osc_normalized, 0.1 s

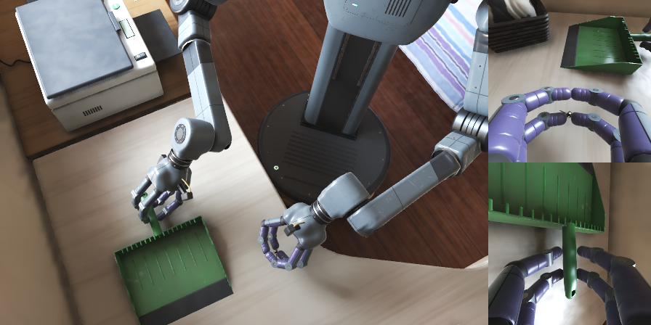R 670 -416 800, 59 -31 -74, 55 -52 66, 25, tips 22 -21 176, 22 23 176, -22 18 175, -22 -19 175. L 681 -77 812, 52 -46 -72, -66 -75 0, 0, tips 22 10 155, 22 -6 156, -22 -13 155, -22 12 156. Camera 934 -67 1860, -41 -13 -90, -32 95 1

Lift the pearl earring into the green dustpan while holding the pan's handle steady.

[0.000, 0.000, 0.000, 0.000, 0.000, 0.000, 0.87, 0.000, 0.000, 0.000, 0.000, 0.000, 0.000, 0.000, 0.000, 0.000, 0.000, 0.000, 0.000, 0.000, 0.000, 0.000, 0.000, 0.000, 0.000, 1.00, 0.000, 0.000, 0.000, 0.000, 0.000, 0.000, 0.000, 0.000, 0.000, 0.000, 0.000, 0.000]
